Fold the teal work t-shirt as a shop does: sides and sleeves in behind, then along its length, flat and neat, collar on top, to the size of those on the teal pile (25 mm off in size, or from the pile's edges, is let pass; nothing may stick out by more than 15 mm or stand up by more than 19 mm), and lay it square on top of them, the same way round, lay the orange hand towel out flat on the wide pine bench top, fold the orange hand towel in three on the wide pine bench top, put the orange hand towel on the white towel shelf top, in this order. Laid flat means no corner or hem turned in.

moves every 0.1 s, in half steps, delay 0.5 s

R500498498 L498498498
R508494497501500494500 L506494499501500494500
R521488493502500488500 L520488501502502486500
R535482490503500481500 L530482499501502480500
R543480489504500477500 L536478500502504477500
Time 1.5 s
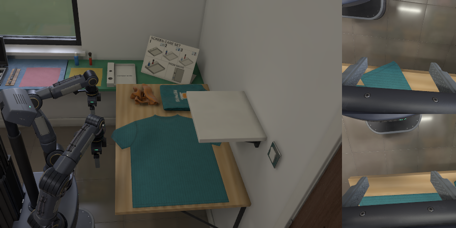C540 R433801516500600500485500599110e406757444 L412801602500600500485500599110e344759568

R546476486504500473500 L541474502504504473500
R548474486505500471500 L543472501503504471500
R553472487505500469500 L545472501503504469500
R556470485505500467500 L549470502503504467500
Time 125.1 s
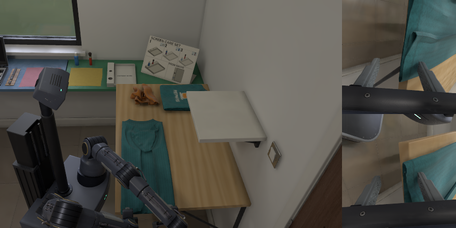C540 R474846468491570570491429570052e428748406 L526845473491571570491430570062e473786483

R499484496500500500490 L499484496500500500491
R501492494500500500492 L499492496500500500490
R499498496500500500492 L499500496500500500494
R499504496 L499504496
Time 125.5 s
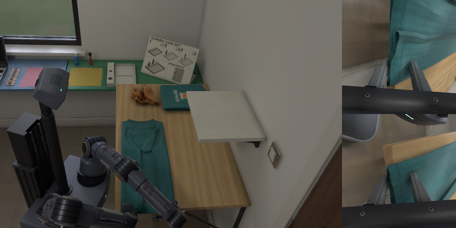C540 R474843472491570570491429570033e427747408 L525843478491571570491429570031e471781484

R499506496500500500481 L499506496500500500493
R499506496 L499504496500500500493
R499504496 L499504496
L500504498
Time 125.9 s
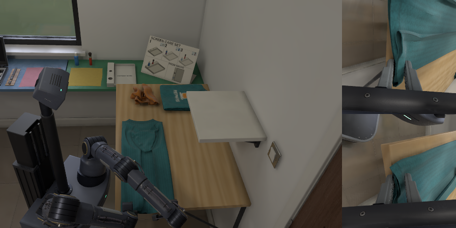C540 R474841471491570570491429570019e426746408 L525841477491571570490430570014e471782484

R500504498
R500504498
hold
hold
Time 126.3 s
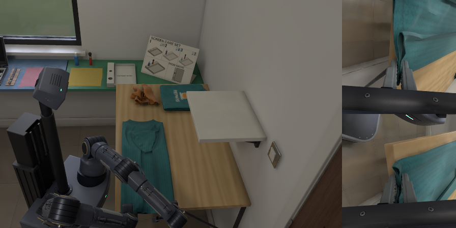C540 R474842470491570571491429570006e426747407 L526842475491571570490429570006e472784483

hold
hold
hold
R498496502496500501500 L498492502496500501500
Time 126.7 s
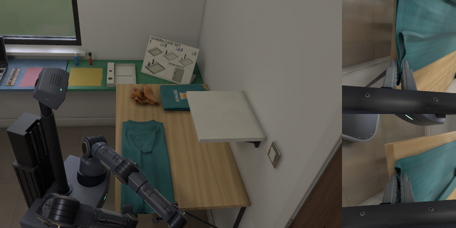C540 R474842469491570571491428569005e426747407 L526842475491570570491429570007e472785483

R499488504494500499500 L499484506
R499484506494500499500 L497478509496500499500
R497478509496500499500 L498474511496500499500
R498474511496500499500 L498472511496500499490
R496474513496500501500 L498472512496500499500
R496472515494500501500 L498470514494500499500
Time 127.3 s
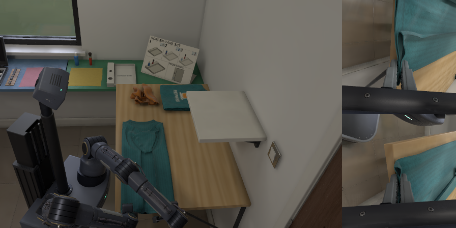C540 R474841469491571570491430570004e425746408 L526841475490571569491430571006e472783484

R497468517494500499500 L497466519494500499500
R497466519491500497500 L495464519492500499500
R497464519489500498500 L495464521489500498500
R496464523490500500500 L496464525489500498500
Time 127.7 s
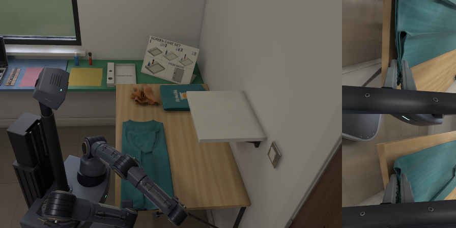C540 R474836471491573568490432573004e422743411 L525835477491574567490432573005e470777486

R494462527490500500500 L496460527489500498500
R495460529488500498500 L496460527488500498500
R495458531488500498500 L495460529488500500500
R495460531488500498500 L495460531490500500500
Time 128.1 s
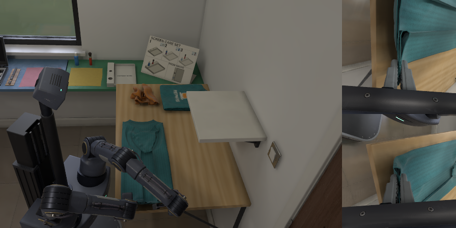C540 R474829475492578563490437577004e417739415 L525828481492578562490437577005e468767491

R495460531488500498500 L495460533489500498500
R495460531488500498500 L493460534488500498500
R495462531488500498500 L493462532486500498500
R495464533486500498500 L495462531484500499500
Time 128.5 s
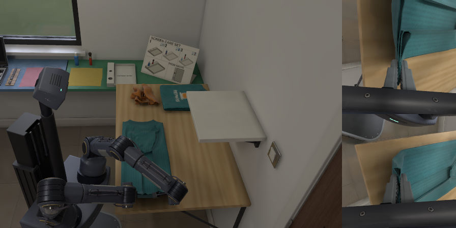C540 R473820481493583556489444582004e413736419 L524820487493583555489444582005e465757498

R495466533486500498500 L495464531484500499500
R493466534486500498500 L493466534486500498500
R493468532486500498500 L493468532487500496500
R495470531486500498500 L495468531487500496500
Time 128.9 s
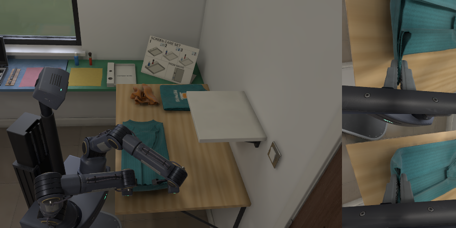C540 R472811487494588547489452587004e411735422 L523811494494588547488452587005e461748507

R495470531486500498500 L495468531486500498500
R495474529488500498500 L495472529488500500500
R494476525489500498500 L494476527490498500500
R496478523489500498500 L494478523489500498500
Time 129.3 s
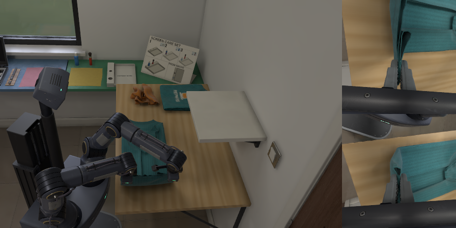C540 R471804494496593537488462592004e412734426 L522804501495593537488463592005e457741517

R496480523492500499500 L495480521489500498500
R496488513 L496486513
hold
R498498500
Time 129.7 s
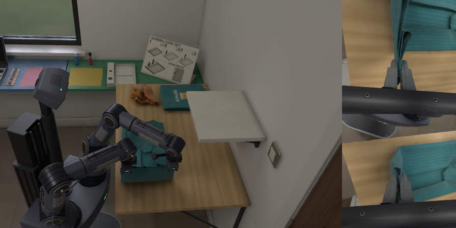C540 R470798501497596528488472595004e415733431 L522798507496596528487472595005e454737526

hold
R498500500498500500500
hold
hold
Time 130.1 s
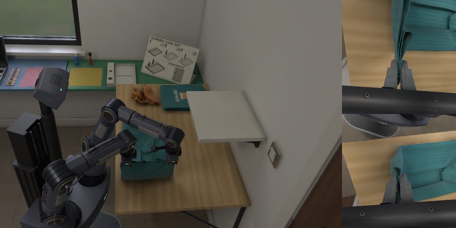C540 R470796504497597525488475596004e417733433 L521795510497597524487476596005e452735531

R498498500 L498498498
hold
hold
hold
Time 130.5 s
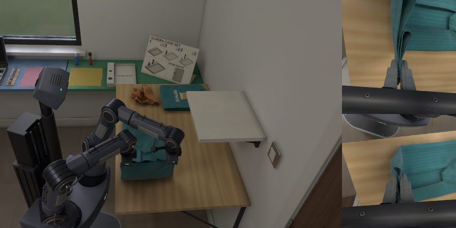C540 R470796504497597524488476596004e417733434 L521795510497597524487476596005e452735530

hold
B499503500
B495511500
B491521500
B487530499
B484538499
B481545500
B478552500
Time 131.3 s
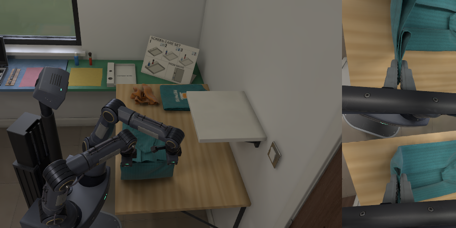C540 R470796504497597524488476596004e417733436 L521795510497597524487476596005e452735532

B477556500
B475560500
B475560500
B475560499
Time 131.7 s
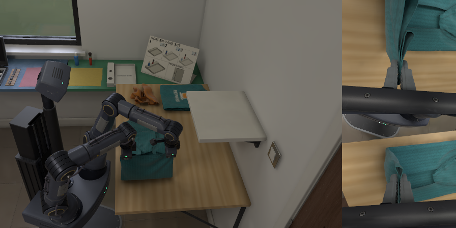C540 R468796517497597524488476596004e415733447 L519795523497597524487476596005e451735544

B475559499
B477555500
B479551500
B481544500
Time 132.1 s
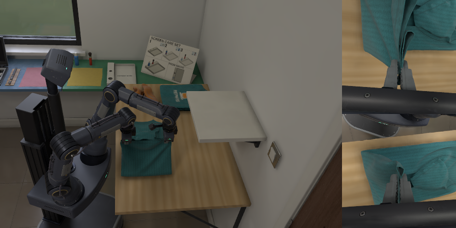C540 R465796548497597524488476596004e412733481 L516795554497597524487476596005e447735578

B484536500
B488528500
B492519500
B496509500
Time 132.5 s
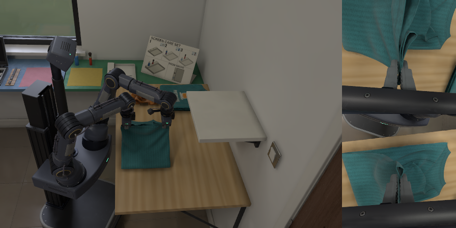C540 R462796575497597524488476596004e409733508 L513795581497597524487476596005e444735604

hold
hold
hold
hold
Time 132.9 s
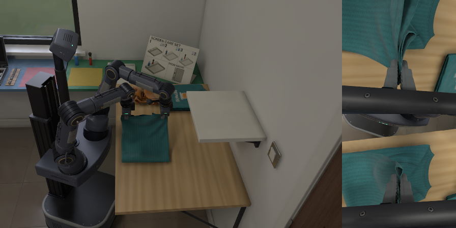C540 R460796591497597524488476596004e407733521 L511795597497597523487476596005e443735618

hold
hold
hold
R498500498 L498498498
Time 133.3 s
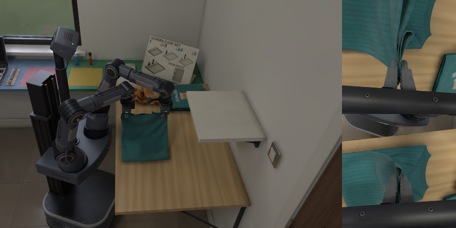C540 R460796592497597524488476596004e407733522 L511795598497597524487476596005e443735619

R499500496 L497498496 B499501500
R499498494 L499500492 B499503500
R499498492 L499500492 B498505500
R500498488 L500498488 B497506500
R499498484 L500498486 B497507500
R501498482 L501498482 B497508500
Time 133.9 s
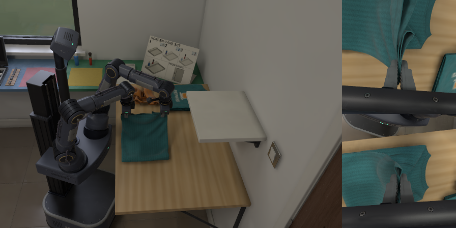C540 R460796592497597524488476596004e407733522 L511795598497597524487476596005e443735619

R503500479 L503500479 B496510500
R500500476 L502498477 B495511500
R500498476 L500498476 B494512500
R502498473 L501498471 B494512500
